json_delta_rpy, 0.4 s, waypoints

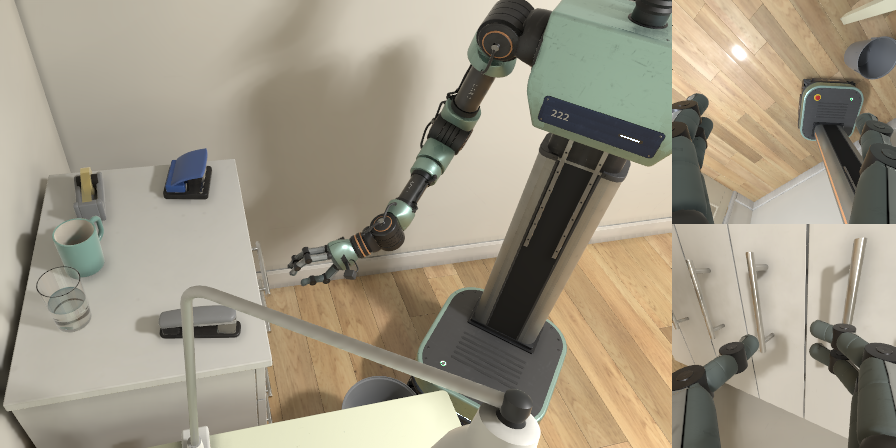R 447 -473 138, 63 -62 -47, 33 -33 88, 46, tips 0 -32 145, 12 31 147, -12 31 147. L 411 362 456, 0 0 -100, 0 -100 0, 126, tips 0 75 145, 12 -74 147, -12 -74 147. Camera 1203 1 1155, -65 -33 -69, -52 85 7

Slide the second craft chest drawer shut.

{"right": {"position": {"x": -2.1, "y": 2.3, "z": 1.9}, "rotation": {"roll": -0.2, "pitch": -0.1, "yaw": 0.0}, "thumb": {"thumb_x": 0.0, "thumb_y": -0.1, "thumb_z": 0.2}, "index": {"index_x": 0.0, "index_y": 0.3, "index_z": -0.1}, "middle": {"middle_x": 0.0, "middle_y": -0.2, "middle_z": 0.0}}, "left": {"position": {"x": 0.3, "y": -0.2, "z": 0.0}, "rotation": {"roll": 0.0, "pitch": -0.1, "yaw": 0.0}}}
